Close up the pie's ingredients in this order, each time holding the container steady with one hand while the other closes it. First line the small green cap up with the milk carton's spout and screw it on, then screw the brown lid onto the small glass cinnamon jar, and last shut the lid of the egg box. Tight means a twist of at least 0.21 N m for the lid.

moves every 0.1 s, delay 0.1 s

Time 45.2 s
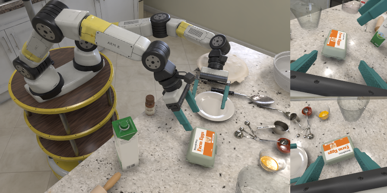C544 R544658377549584478459500409080e428587423 L566673409474555420405500531110e521644526

L498499500
hold
hold
hold
hold
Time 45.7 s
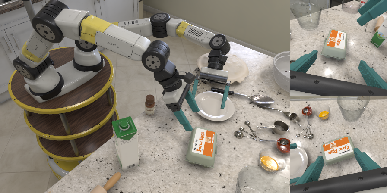C544 R544658377549584478459500409080e428587423 L566673409474555420405500531110e521644527

done
